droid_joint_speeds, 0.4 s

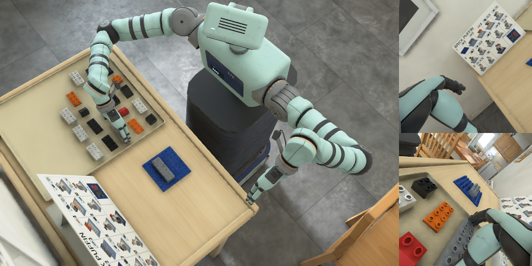R joints 61 58 -38 103 119 -85 -9, 507 -146 872, 0 0 -100, 13 99 0, 81, tips 13 -13 101, 18 91 103, 3 91 105. L joints 4 100 54 113 138 -117 71, 399 395 1148, 0 0 -100, -100 0 0, 81, tips 13 10 103, 18 -89 104, 3 -90 105. Torso joints 169. Base. Camera 876 514 2324, -36 -28 -89, -72 69 7

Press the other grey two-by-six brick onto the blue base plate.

[0.19, 0.01, -0.03, 0.03, 0.12, -0.08, 0.16, 0.06, 0.000, 0.000, 0.000, 0.000, 0.000, 0.000, 0.000, 0.000, 0.000, 0.00, 0.00, 0.00, 0.00, 0.00, 0.00, 0.00, 0.00, 0.000, 0.000, 0.000, 0.000, 0.000, 0.000, 0.000, 0.000, 0.000, 0.000, 0.000, 0.000, 0.000]
